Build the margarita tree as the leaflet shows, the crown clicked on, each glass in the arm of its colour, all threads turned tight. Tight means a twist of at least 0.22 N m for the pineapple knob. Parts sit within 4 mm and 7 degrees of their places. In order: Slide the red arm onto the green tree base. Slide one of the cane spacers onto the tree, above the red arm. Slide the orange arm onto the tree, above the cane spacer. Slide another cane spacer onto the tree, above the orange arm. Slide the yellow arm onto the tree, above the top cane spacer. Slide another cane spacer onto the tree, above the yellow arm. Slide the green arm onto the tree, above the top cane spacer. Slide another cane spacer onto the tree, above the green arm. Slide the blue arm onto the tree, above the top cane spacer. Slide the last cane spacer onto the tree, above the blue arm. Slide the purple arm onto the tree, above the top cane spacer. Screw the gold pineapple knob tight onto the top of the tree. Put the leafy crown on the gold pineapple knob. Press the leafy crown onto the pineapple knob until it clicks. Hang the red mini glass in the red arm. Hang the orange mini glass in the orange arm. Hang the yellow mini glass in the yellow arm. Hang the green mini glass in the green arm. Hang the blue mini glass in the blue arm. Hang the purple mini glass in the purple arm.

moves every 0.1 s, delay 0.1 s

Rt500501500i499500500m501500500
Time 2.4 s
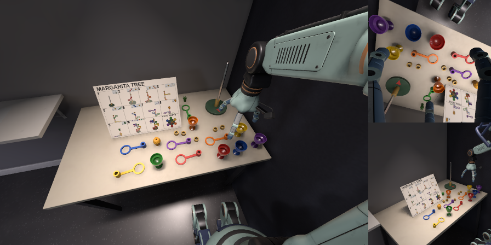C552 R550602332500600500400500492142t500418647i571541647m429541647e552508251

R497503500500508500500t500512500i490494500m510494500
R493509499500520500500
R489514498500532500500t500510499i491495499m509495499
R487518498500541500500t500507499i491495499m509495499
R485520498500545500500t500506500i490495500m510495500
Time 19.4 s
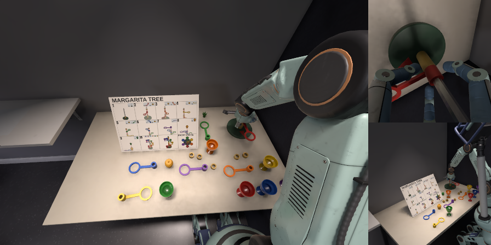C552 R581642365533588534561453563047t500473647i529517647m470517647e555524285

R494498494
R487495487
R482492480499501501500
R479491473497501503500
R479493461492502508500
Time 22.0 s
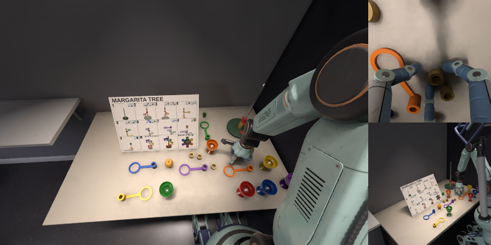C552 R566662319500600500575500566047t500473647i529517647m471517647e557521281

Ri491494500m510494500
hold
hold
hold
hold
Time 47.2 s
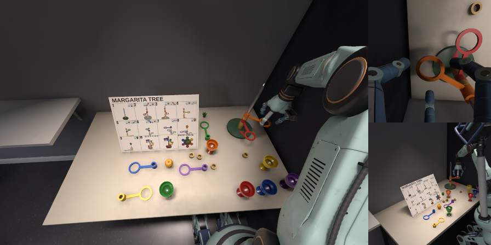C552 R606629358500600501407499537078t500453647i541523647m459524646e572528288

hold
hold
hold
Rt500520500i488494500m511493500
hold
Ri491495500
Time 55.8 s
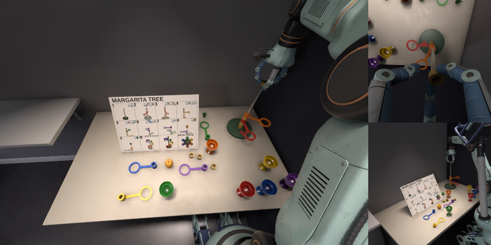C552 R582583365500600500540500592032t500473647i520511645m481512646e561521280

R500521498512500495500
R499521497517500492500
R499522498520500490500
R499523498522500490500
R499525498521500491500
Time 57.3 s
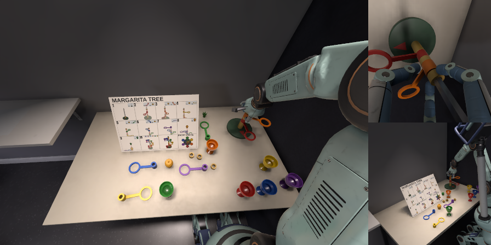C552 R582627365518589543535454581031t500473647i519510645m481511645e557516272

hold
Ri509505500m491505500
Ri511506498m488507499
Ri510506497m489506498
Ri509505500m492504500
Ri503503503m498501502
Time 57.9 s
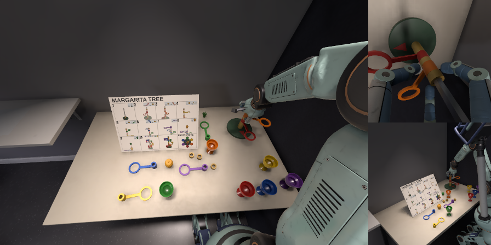C552 R582627365518589543535454581047t500473647i529516643m471517644e557516272

Ri500501504m501499503
Ri497499502
hold
hold
hold
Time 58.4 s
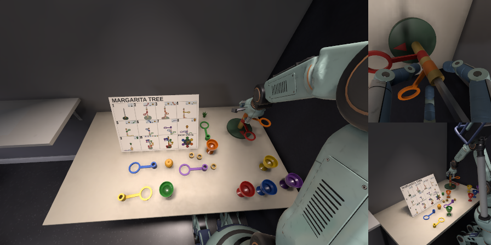C552 R582627365518589543535454581048t500473647i530517646m470517647e557516272

R496498492
R492496483
R488493475
R483492469
R472494464498500501500
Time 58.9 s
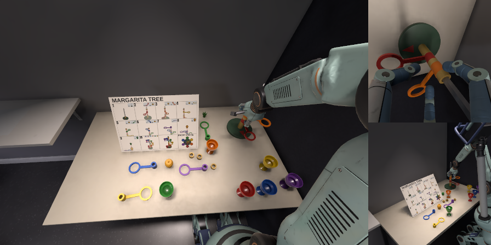C552 R577625355519588543535453581047t500473647i530517646m471517647e554512263

R462497462496500502500
R455500463495499502500
R451503466494499503500
R449506469494499503500
R448507471494499503500
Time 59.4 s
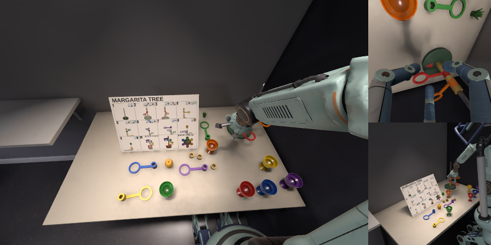C552 R554625335515592536535461585047t500473647i530517646m471517647e551508250

R447508472494499503500
R447508472494499503500
R447508473494499503500
R447509473494499503500
R446510472494499503500
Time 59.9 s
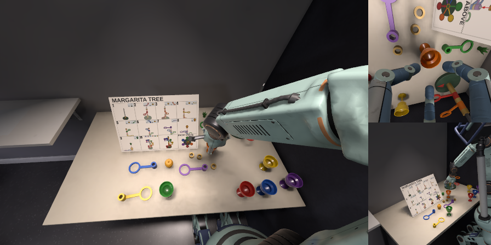C552 R523629318511596526535471589047t500473647i530517646m471517647e551508249

R446509473494498503500
R446509473494498503500
R446510473494499503500
R445510473495499503500
R446510474495499503500
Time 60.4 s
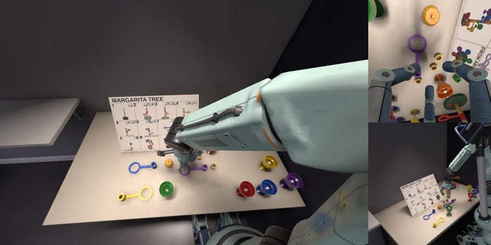C552 R497634304507598519534480592047t500473647i530517646m471517647e542510256

R446510474494499503500
R447510473494499503500
R447510473494499502500
R446510473495499502500
R445511473495499503500
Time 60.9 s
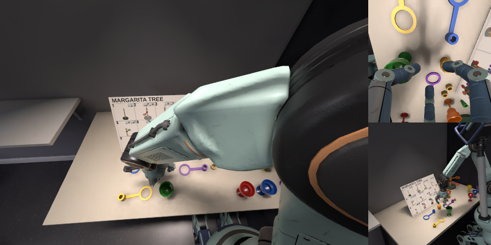C552 R469639289504599510533489594047t500473647i530517646m471517647e525516261

R445511472495499503500
R446511473495499503500
R447511473495499502500
R450511474496500502500
R454510476496500502500
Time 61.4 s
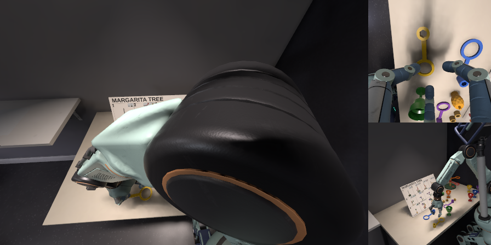C552 R439645272501600502532498595047t500473647i530517646m471517647e505525260

R465508482
R476506488
R489503494
hold
R500500500
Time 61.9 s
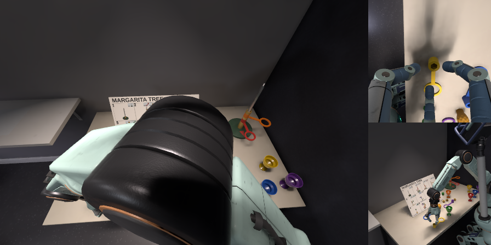C552 R431647268500600500532500595047t500473647i530517646m471517647e498529259

hold
R500501500
R500507500
R500514499
R500519499
R500521499499500501500
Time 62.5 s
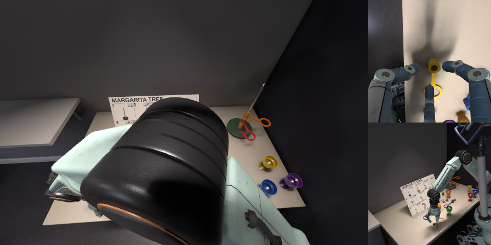C552 R431651267500600500532500595047t500473647i530517646m471517647e495532259

R500521500
R500517500
R500510500
hold
hold
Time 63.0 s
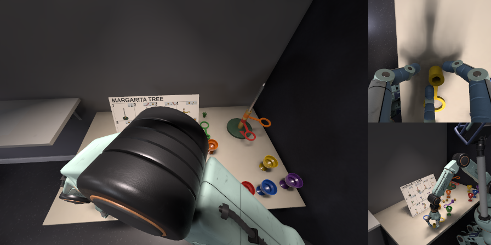C552 R431659267500600499532501595047t500473647i530517646m471517647e492535261

hold
Ri487493501m513493500
hold
Ri489494500
hold
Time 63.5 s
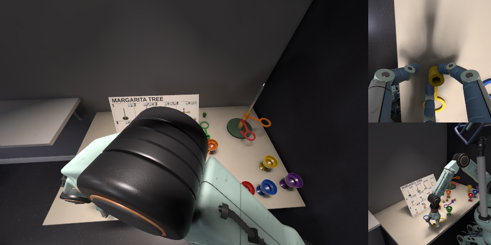C552 R431659267499600499532501595032t500473647i520511648m481511647e492535261

Ri495497498m505497499
Ri492497497m508496498
Ri490497496m510496497
Ri488498495m511497495
Ri486499494m512498494
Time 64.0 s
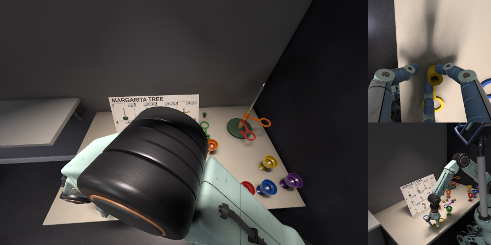C552 R431659267499600499532501595029t500473647i519509647m482508647e492535261

Ri484500493m513500493
hold
hold
R500491500
R500480501
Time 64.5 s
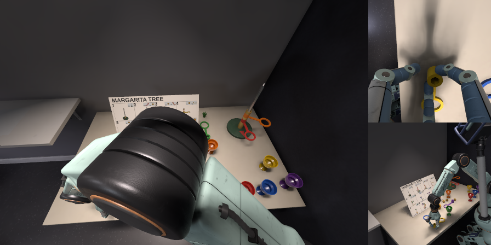C552 R431658267499600499532501595029t500473647i517510646m481509646e493534260

R504467503500499500500
R510458507500498500500
R519454514500497500500
R526455520500496499500
R532458524500495499500
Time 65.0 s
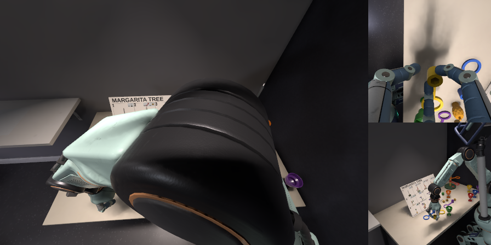C552 R438636273499600499528501596029t500473647i517510646m481509646e508523259

R536462527500495499500
R539464529500495499500
R541465529500495499500
R543467529501495499500
R544468529501496499500
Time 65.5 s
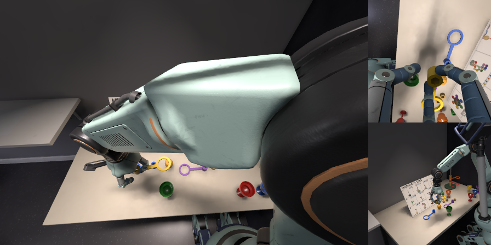C552 R459616288499600499518501598029t500473647i517510646m481509646e530513258

R544469529500496499500
R545470530500496499500
R545471530500496499500
R545471529500497499500
R546472529501497499500
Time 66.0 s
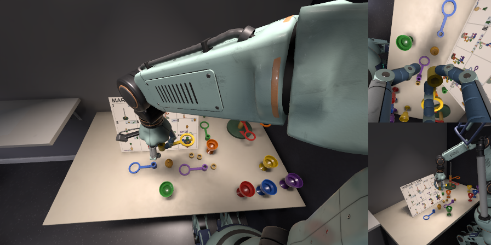C552 R483600304499600499511501599029t500473647i517510646m481509646e546508252

R547472530501496499500
R547473530500496499500
R547474530500496499500
R548475530501496499500
R548475530501497499500
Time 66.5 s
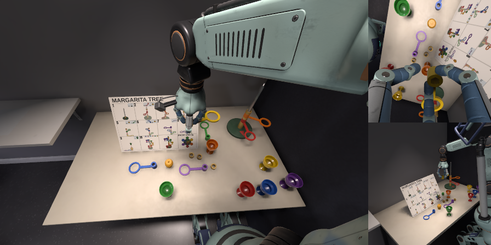C552 R508585320498600499504501600029t500473647i517510646m481509646e552507247

R549476530501497499500
R550478530500496499500
R550480531500496498500
R551481531501496499500
R552483531501496499500
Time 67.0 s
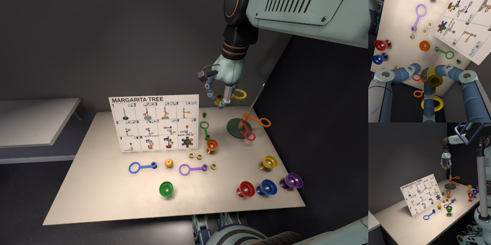C552 R534573336498600500496500600029t500473647i517510646m481509646e551508251

R552485531500496499500
R552489531500496499500
R552493531501497499500
R552497530501497499500
R551501529500497499500
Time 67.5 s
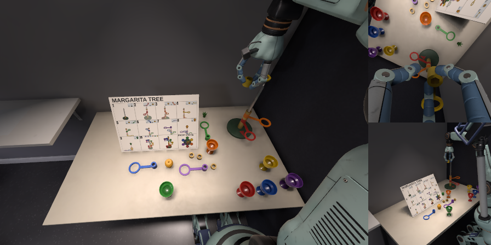C552 R562567353498600500489500599029t500473647i517510646m481509646e554513267

R549506527500498499500
R544509525501498499500
R534508518
R523507512
R511504506500500499500
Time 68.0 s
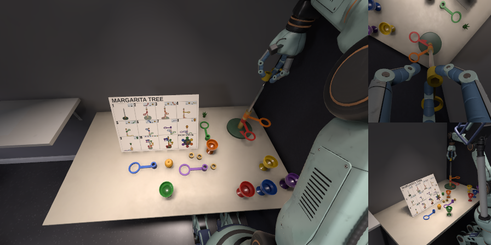C552 R582571364499600500486499599029t500473647i517510646m481509646e562521281

R503502502
hold
hold
R500505500500500499500
R500511500
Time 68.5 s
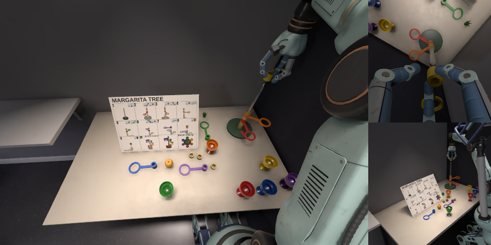C552 R583572365500600500486500599029t500473647i517510646m481509646e562522282

R499513500
R499514500
R500516499501500500500
R500518499503500500500
R500521499510500501500
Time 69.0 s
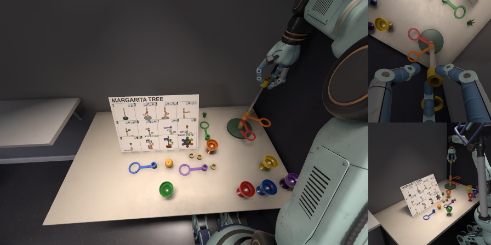C552 R583582365500600504486496599029t500473647i517510646m480509646e561520279

R500523498517499502500
R500522496522499503500
R500523497524500503500
R500526498522500503500
R500529498518500502500
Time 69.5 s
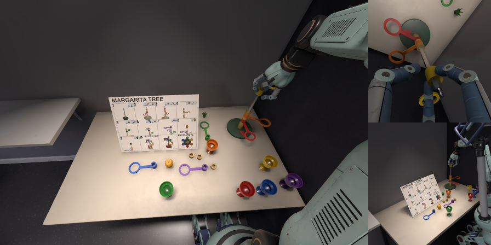C552 R583595365494591541487458590029t500473647i516510646m480509646e558512263

R500535499511501501500
R500539499
R500540500
R500539500
R500533500
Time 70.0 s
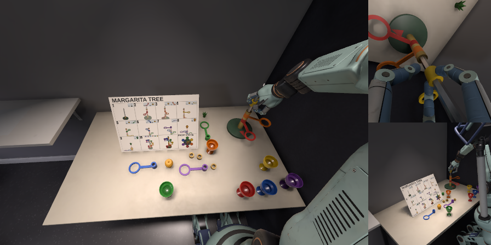C552 R583613365494588547488453587029t500473647i516510646m480510646e559513266

R500524500
R500513500
hold
hold
hold
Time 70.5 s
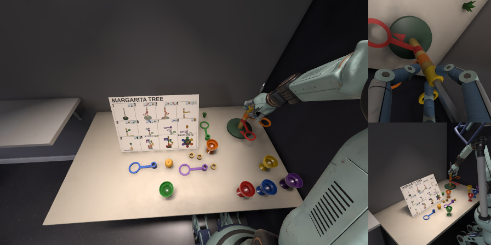C552 R583620365494588547488453587029t500473647i517510646m480510646e560515270

hold
Ri509505500m491505500
Ri510506498m488507499
Ri510505497m489507498
Ri512507500m490506500
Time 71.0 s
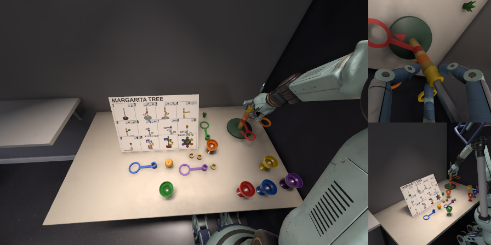C552 R583620365494588547488453587043t500473647i524515644m471515645e560515270

Ri506503502m498502501
Rm501500502
Ri499499502
Rm502500501
hold
Rm501500500
